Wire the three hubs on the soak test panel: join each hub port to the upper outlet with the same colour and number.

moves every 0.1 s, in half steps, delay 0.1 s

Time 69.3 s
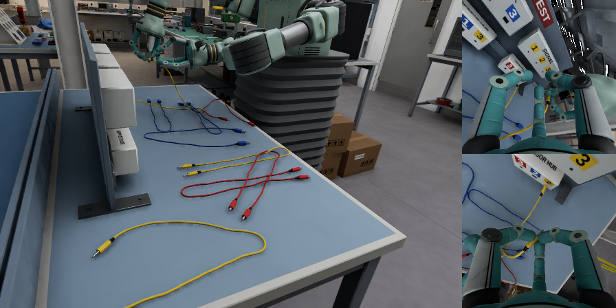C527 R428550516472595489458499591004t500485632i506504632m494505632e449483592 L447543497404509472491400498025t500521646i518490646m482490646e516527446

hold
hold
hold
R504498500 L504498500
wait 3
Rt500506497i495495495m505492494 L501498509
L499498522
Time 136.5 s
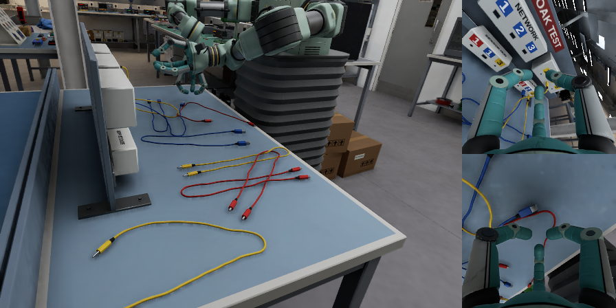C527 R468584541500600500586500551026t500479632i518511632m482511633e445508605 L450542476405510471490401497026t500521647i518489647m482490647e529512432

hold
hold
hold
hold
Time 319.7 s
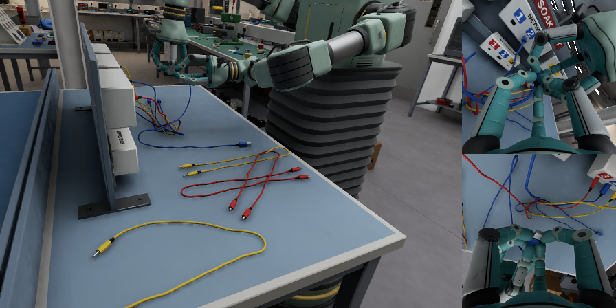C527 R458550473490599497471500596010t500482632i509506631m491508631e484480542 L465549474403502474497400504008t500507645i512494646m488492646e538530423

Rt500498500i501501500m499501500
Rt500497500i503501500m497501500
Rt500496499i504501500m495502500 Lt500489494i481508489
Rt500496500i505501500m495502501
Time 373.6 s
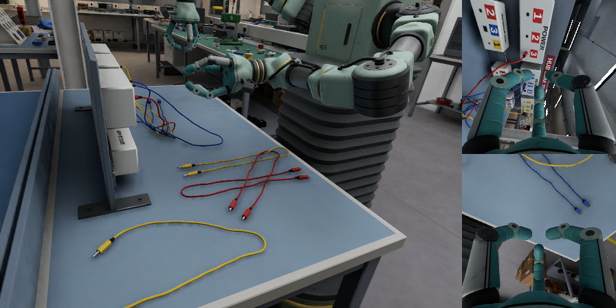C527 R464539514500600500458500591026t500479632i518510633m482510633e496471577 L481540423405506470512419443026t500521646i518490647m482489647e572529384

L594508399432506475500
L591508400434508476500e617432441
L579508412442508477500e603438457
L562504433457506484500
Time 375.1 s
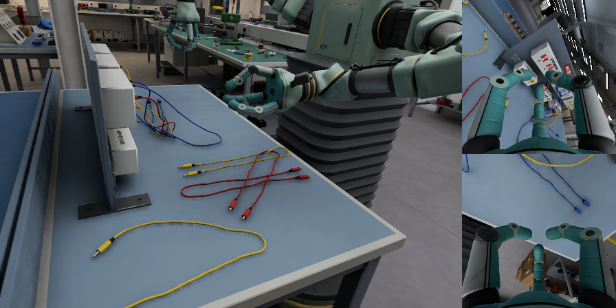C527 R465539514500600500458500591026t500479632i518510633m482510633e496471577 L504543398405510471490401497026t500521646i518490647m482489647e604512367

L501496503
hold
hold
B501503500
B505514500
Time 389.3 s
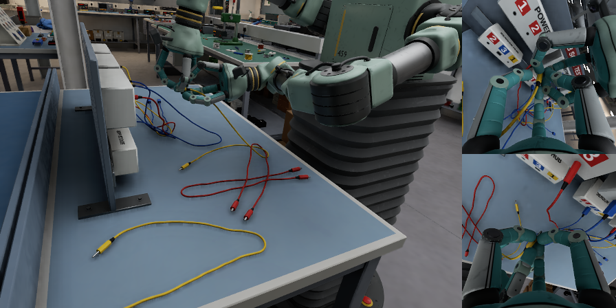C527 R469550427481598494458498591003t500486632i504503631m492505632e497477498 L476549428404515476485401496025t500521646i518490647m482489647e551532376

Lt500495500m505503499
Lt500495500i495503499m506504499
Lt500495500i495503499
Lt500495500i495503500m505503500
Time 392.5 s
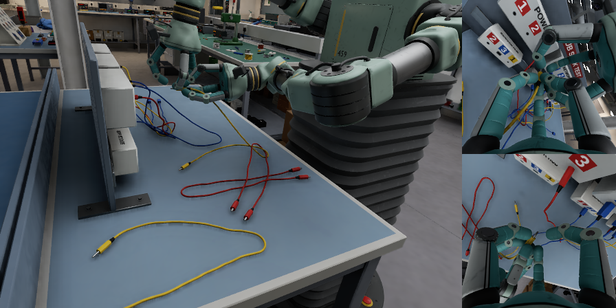C527 R468547427482598494458498591028t500479632i518511632m479511633e497476498 L477549428404515476485401496004t500510646i509495646m491495646e551532376

R488440564
R493444582
R496458579
R500470561
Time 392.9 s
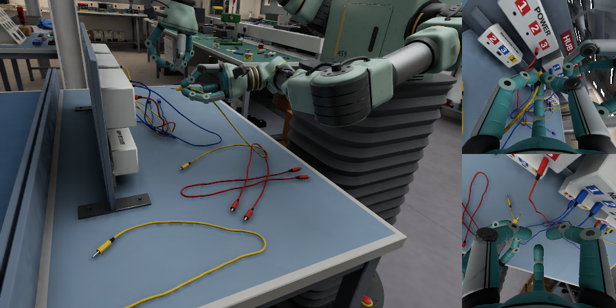C527 R465538438481598493458498591026t500479632i518511632m481510633e498471507 L477549428404515476485401496004t500510646i509495646m491495646e551532376

R500484535 Lm511507494
R503490514
hold
hold
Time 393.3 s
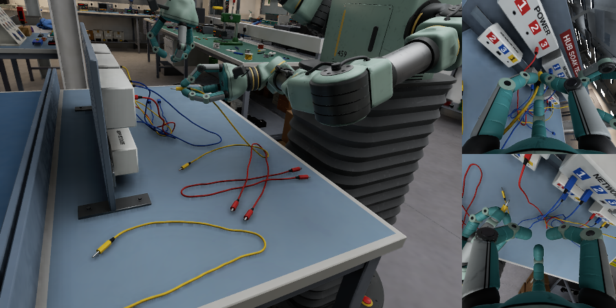C527 R465535445481598493458498591026t500479632i518511632m481510633e498468515 L477549428404515476485401496004t500510646i509495646m491495646e551532376

hold
hold
R506498516501500498500
R511500535502500496500 L504500502
R517504571503502493500 L513510506500494500500
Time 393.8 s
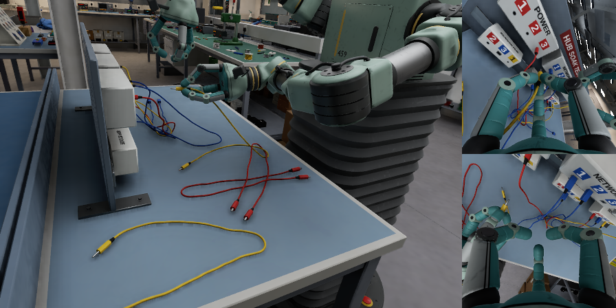C527 R465535445482598494458498591026t500479632i518511632m481510633e498468515 L477549428404515476485401496004t500510646i509495646m491495646e551532376

R527506599505500489500 L526526511501488498500
R532506623504502485500 L540556517501476498500
R535506631505500483500 L541584516501468498500
R534506628504502485500 L512604503501474498500t500491495i487507492m512507493
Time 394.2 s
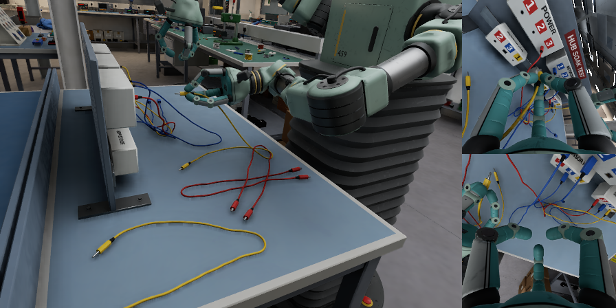C527 R468536460487599496458498591026t500479632i518511632m481510633e499468529 L480553429406516470485401495004t500510646i509495646m491495646e552540380

R532508618506500485500 L470606483i488507492m511506493e499524528
R527506599506500487500 L434594465500496500500e482476507
R523504578505500489500 L420578457i489507493e475464509
R516502553503500493500 L422556458t500490495i487508492m512507493e475464513
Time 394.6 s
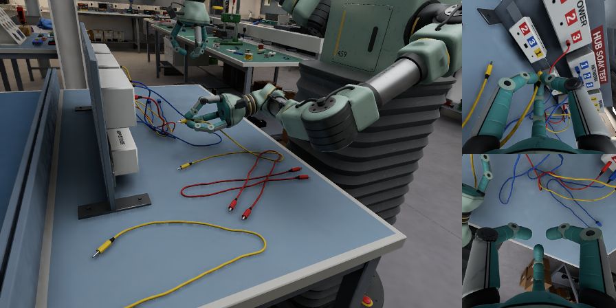C527 R474538482496600498458500591026t500479632i518511632m481510633e502470547 L477572428410517459485401493004t500510646i509495646m491495646e553549387

R513500536 L430536465t500489493i485509490m514508491
L444520474t500487493i484510489m516509490
R506496507 L455512478t500491496i489507493m510506494
L470506485
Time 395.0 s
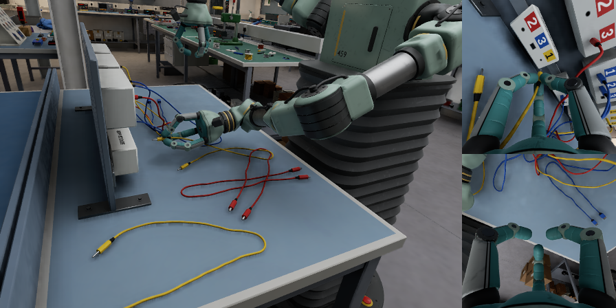C527 R476539490500600499458500591026t500479632i518511632m481510633e505471554 L464580421410517459485401493004t500510646i509495646m492495646e550544389

L481504488
L492500492
hold
hold
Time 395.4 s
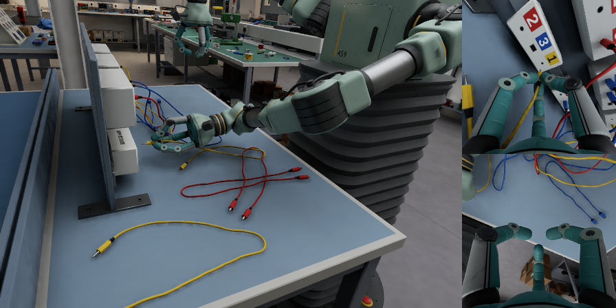C527 R476539490500600500458500591026t500479632i518511632m481510633e505471554 L459582419410517459484401493004t500510646i509495646m491495646e548542390

hold
R503498499501500498500
hold
hold
hold
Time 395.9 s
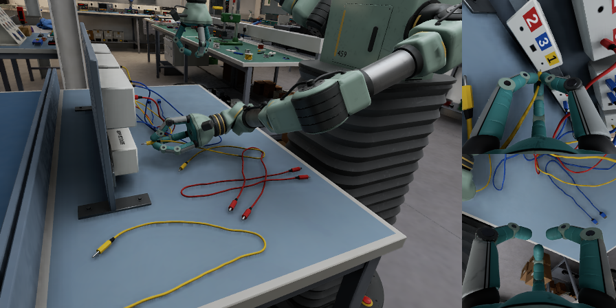C527 R476539490500600500458500591026t500479632i518511632m481510633e504471554 L459582419410517459484402493004t500510646i509495646m491495646e548542390

hold
R504496500
hold
R505494498
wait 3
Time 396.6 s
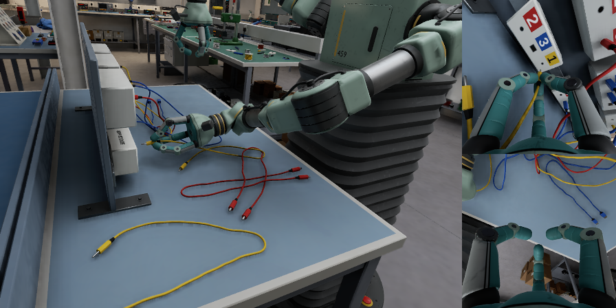C527 R476539490500600500458500591026t500479632i518511632m481510633e504470554 L459582419410517459484402493004t500510646i509495646m491495646e548542390

L500496496499500502500
L496494494
L494494493498500504500
L496496494
L496498494
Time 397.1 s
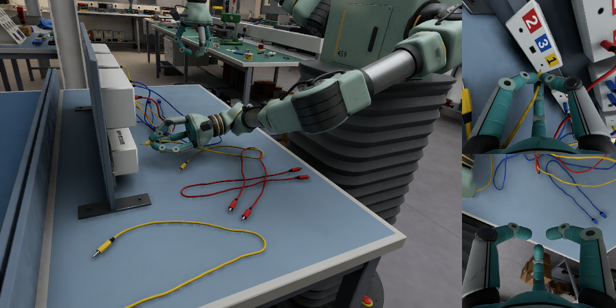C527 R476539490500600500458500591026t500479632i518511632m481510633e504470554 L458581418410516459485401493004t500510646i509495646m491495646e548542390

L493496495
L488496493
L484496491
L482496490
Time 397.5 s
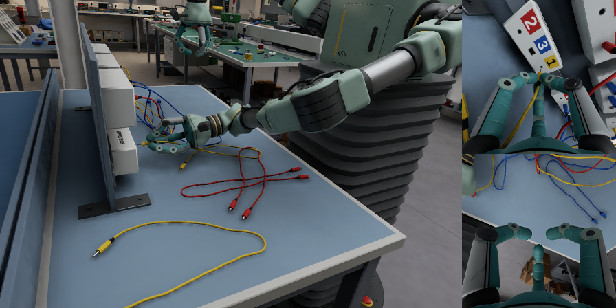C527 R476539490500600500458500591026t500479632i518511632m481510633e504470554 L456581417410516459486401494004t500510646i509495646m491495646e548542391

L484496491
L490496493499502502500
L492498492498502504500
L495498491498502506500
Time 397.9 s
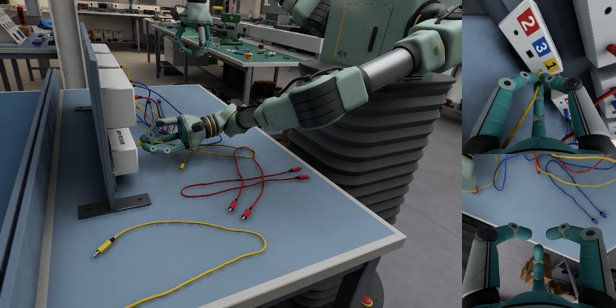C527 R476539490500600500458500591026t500479632i518511632m481510633e504470554 L453581416410515459486401494004t500510646i509495646m491495646e547541392

L495500491498502506500t501490494i488508492
Lt501488493i487509491m512507493
Lt501487493i485510490m514508492
L500496496499500502500t501487493i484510489m515509491
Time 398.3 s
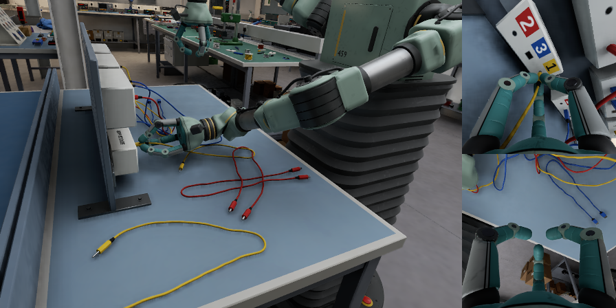C527 R476538490500600500458500591026t500479632i518511632m481510633e504470554 L452582415409512460489401495004t500510646i509495646m491494646e547541392

Lt501487493
Lt501487493
L500496496
L496496494
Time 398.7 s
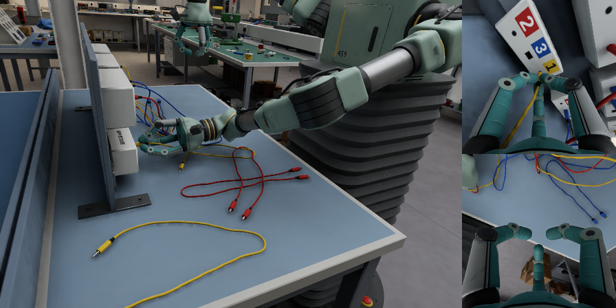C527 R476539490500600500458500591026t500479632i518511632m481510633e504470554 L452582415409512461489401496004t500510646i509495645m492494646e547541392

L491496492
L486494487
L483494484
L481494483
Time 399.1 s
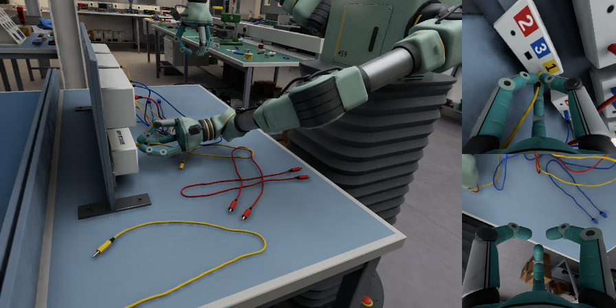C527 R476538490500600500458500591026t500479632i518511632m481510633e504470554 L451582415409512461489401496003t500510646i508495645m492494646e547541393

L483496484
L487496486
Lt500488493i484509490m516510489
hold
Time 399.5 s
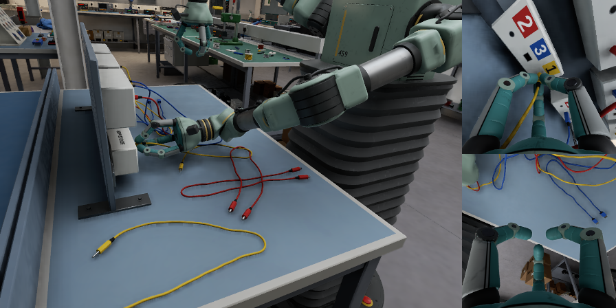C527 R476538490500600500458500591026t500479632i518511632m481510633e504470553 L450582415409512461489401495003t500509645i508495645m492494646e547541393

hold
L495496491
L502496496e496496505
L505498498
L506498501
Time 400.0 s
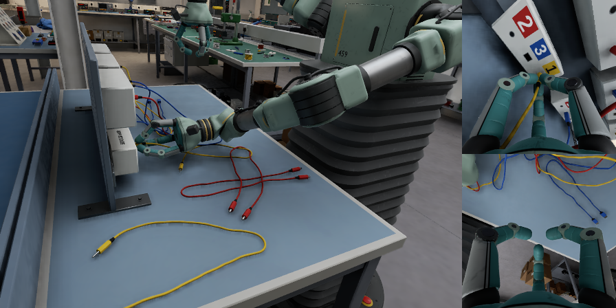C527 R476539490500600500458500591026t500479632i518511632m481510633e504471553 L450582415409512461489401496003t500509645i508494645m492494645e547541393

L506498501
hold
hold
Lt500492496i489506494m511507494
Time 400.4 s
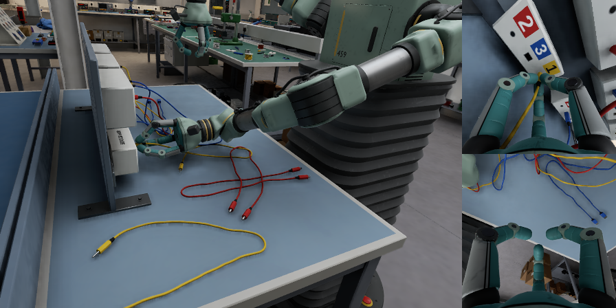C527 R476539490501600500458500591026t500479632i518511632m481510633e504470553 L450582415409511460489401496004t500510645i508495645m492495645e546540393

hold
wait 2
Rt500504500i497498500m504499500 L504496500t500493497i492505495m509505495
Ri496497500m505498500 Lt500498499i497502499m503502499
Rt500504500 Lt500501500i501499500m499500500
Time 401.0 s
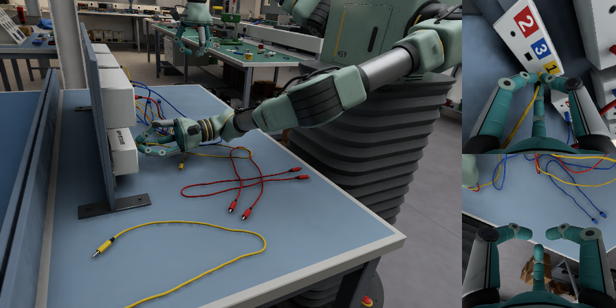C527 R476539490500600500458500591023t500481632i517510633m483510633e504470554 L451582415409511460489401496005t500511646i509495646m491495646e546540393

Rt500504500i496498500m504497500 Lt500502500i502499500m498499500
Ri496498500m504497500 Lt500503499i502498499m497498499
Rt500504500i496498500m504498500 Lt500504500i503498500m497498500
Rt500504500i496497500m505498500 Lt500507500i506496500m493496500
